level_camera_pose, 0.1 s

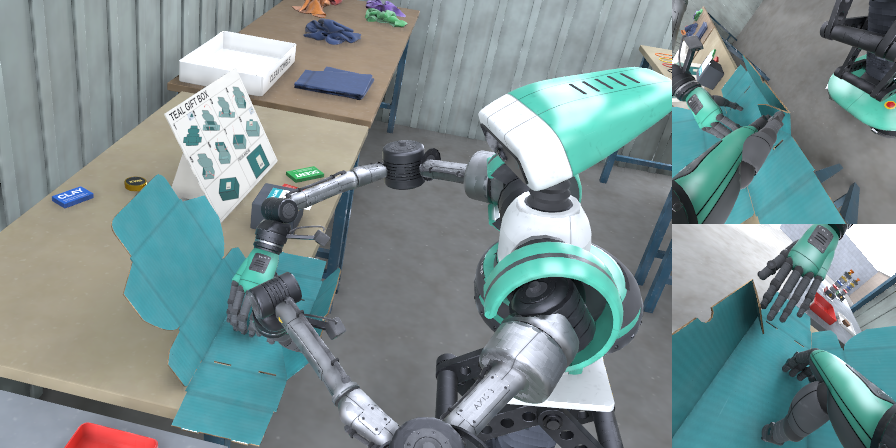R -52 866 1094, -1 100 -1, -30 -1 -95, 79, tips 15 -1 125, 21 93 125, 4 94 125, -13 95 122, -28 95 107. L -12 824 877, -17 96 -22, -23 -25 -94, 30, tips 55 -104 74, 26 -143 98, 4 -154 101, -17 -142 101, -40 -122 85. Base. Camera 1683, 6 50 86, 99 -12 0
R487717524499600499470499405079t500500500i500500500m500500500r500500500l500500500 L497706469483596478477475406030t500500500i500500500m500500500r500500500l500500500 B500500500

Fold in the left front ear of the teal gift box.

R487719524500600499470499404078t501502500m500501501 L497706470481595476475472407031i501499499m501500500r500497496
